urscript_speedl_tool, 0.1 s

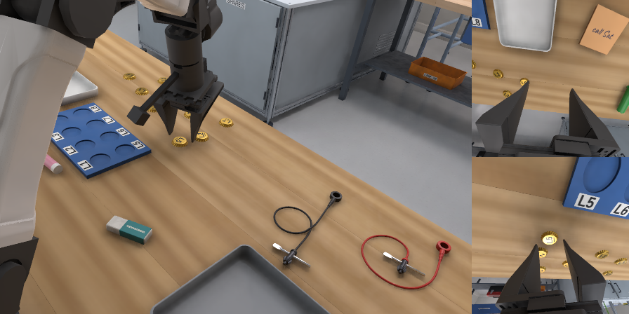R -59 408 618, 9 97 24, -93 0 37, 46. L -307 319 887, 2 100 -3, -64 4 77, 75. Camera 428, 6 59 80, 99 -11 0

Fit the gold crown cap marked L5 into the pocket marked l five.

speedl(in_tool([0.000, 0.000, 0.000, 0.00, 0.00, 0.00]), a=5) # right
rq_move(129) # right
speedl(in_tool([0.000, 0.000, 0.000, 0.00, 0.00, 0.00]), a=5) # left
rq_move(0) # left
